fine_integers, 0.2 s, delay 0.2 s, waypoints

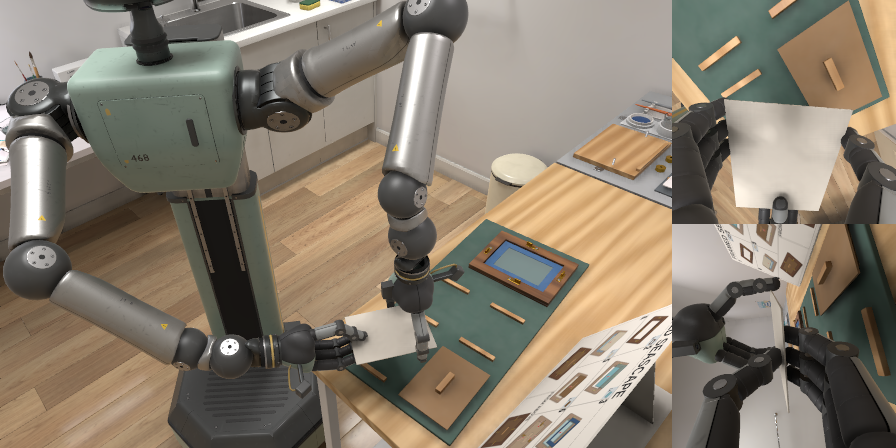R 416 355 121, -17 98 -10, 0 -11 -99, 0, tips 0 -9 144, 23 5 147, 0 5 147, -23 5 147. L 396 457 128, -4 3 -100, 99 16 -3, 105, tips 0 65 145, 23 -57 146, 0 -58 146, -23 -58 147. Base. Camera 1032 339 904, -78 -1 -63, 3 100 -6
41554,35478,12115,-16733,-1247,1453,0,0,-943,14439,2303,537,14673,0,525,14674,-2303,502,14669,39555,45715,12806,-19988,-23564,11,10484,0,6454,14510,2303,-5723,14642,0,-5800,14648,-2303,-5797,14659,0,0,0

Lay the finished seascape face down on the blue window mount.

41566,35465,12108,-16702,-1241,1466,0,0,-1149,14463,2303,733,14694,0,705,14691,-2303,687,14672,39517,45643,12852,-19978,-23564,24,8984,0,5679,14658,2303,-5332,14716,0,-5489,14661,-2303,-5374,14719,-5,-30,-6
